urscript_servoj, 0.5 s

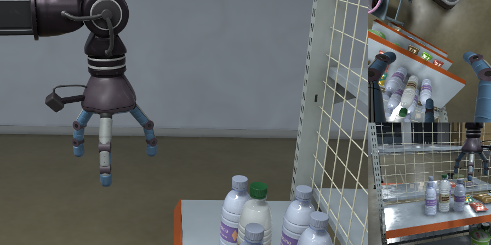R joints -14 80 69 0 -88 -76, 630 140 1048, 3 1 -100, 1 100 1, 131, tips 0 -73 147, 64 37 147, -64 37 147. Torso joints 814. Camera 726 -594 1380, 3 94 -34, 100 -2 3
servoj([-0.2375, 0.080, 0.069, -0.0010, -1.5428, -1.3213])
rq_move(20)
set_thumb([0.000, -0.073, 0.147])
set_index([0.064, 0.037, 0.147])
set_middle([-0.064, 0.037, 0.147])
set_torso([0.814])

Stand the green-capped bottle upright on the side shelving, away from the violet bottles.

servoj([-0.2138, 0.091, 0.080, -0.0025, -1.2761, -1.2100])
rq_move(81)
set_thumb([0.000, -0.060, 0.147])
set_index([0.046, 0.026, 0.147])
set_middle([-0.046, 0.026, 0.147])
